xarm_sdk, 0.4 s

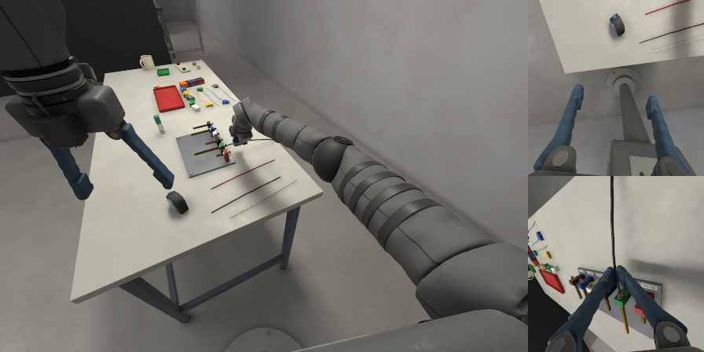R 826 -18 908, 55 17 -82, -78 -23 -57, 2. L 372 186 1165, 0 0 -100, 0 -100 0, 124. Camera 100 -14 1428, 69 -12 -72, -17 -99 0
right.set_servo_cartesian([826.2, -17.7, 907.8, -145.0, 0.4, -73.1])
right.set_gripper_position(12)
left.set_servo_cartesian([372.0, 185.6, 1165.3, 179.9, 0.0, 0.1])
left.set_gripper_position(850)

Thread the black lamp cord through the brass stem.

right.set_servo_cartesian([819.8, 4.8, 907.3, -145.1, 0.1, -73.2])
right.set_gripper_position(0)
left.set_servo_cartesian([372.0, 185.7, 1165.3, 179.9, 0.0, 0.1])
